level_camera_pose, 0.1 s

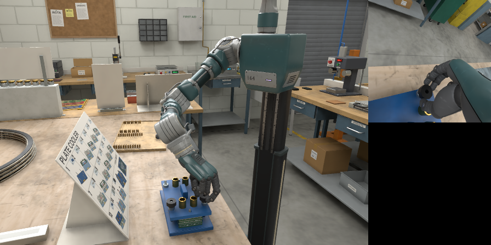R 55 453 668, -1 100 -2, 87 0 -49, 25, tips 15 28 125, 24 70 125, 6 67 125, -10 40 65, -22 39 59. Base. Camera 545, 0 32 95, 100 0 0
R514613417499600498587500451025t500500500i500500500m500500500r500500500l500500500 B500500500

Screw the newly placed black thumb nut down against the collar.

R514613417500600499584500446019t500508497i499496499m500497498r500501499l500500501
